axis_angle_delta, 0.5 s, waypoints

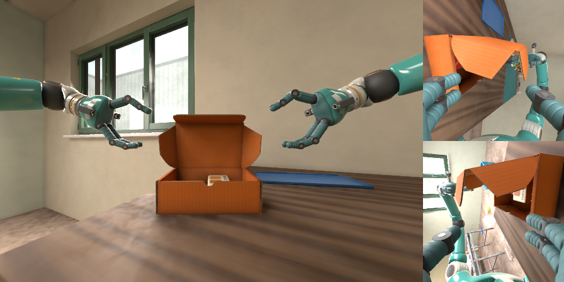R 527 -174 198, 5 92 -39, 5 -39 -92, 80, tips 0 -49 145, 12 48 147, -12 48 147. L 562 193 196, 4 -94 -35, -9 -35 93, 80, tips 0 49 145, 12 -47 146, -12 -48 147. Base. Head 0 0. Camera 182 0 159, 100 0 0, 0 -100 0

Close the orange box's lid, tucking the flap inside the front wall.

right position: 3.3 -0.8 0.0; rotation: 0.61 -0.58 0.54 4.4; gripper: 8.0; thumb: 0.0 0.0 0.0; index: 0.0 0.0 0.0; middle: 0.0 0.0 0.0
left position: -0.5 0.0 0.3; rotation: -0.76 0.41 -0.50 0.7; gripper: 8.0; thumb: 0.0 0.0 0.0; index: 0.0 0.0 0.0
base: 0.0 0.0 0.0
